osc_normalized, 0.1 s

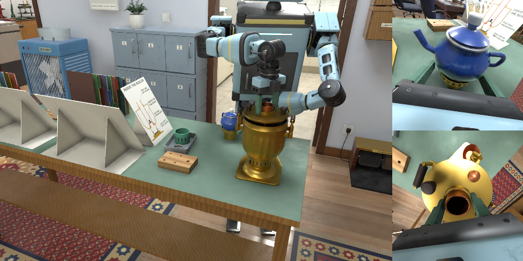R 557 -50 1066, -1 2 -100, -53 85 2, 60. L 275 -162 850, 51 -77 -37, -84 -55 0, 102. Base. Camera 1571 -184 1458, -89 -11 -44, -12 99 0

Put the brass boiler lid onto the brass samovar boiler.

[0.000, 0.001, -0.027, 0.000, 0.000, 0.000, 0.09, 0.010, -0.015, -0.009, 0.000, 0.000, 0.000, -0.85, 0.000, 0.000, 0.000]
